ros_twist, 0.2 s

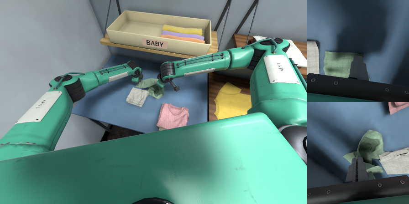R 562 -157 136, 39 -2 -92, -61 74 -27, 2. L 732 -8 16, 29 -14 -95, 85 -42 32, 0. Base. Camera 122 -14 687, 49 -9 -87, -18 -98 0

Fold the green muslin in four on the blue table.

right_twist: {linear: {x: 0.032, y: 0.029, z: -0.005}, angular: {x: -0.04, y: -0.04, z: 0.11}}
right_gripper: {position: 0.003}
left_twist: {linear: {x: 0.060, y: 0.004, z: -0.002}, angular: {x: -0.05, y: -0.04, z: 0.00}}
left_gripper: {position: 0.002}
cmd_vel: {linear: {x: 0.000, y: 0.000}, angular: {z: 0.00}}
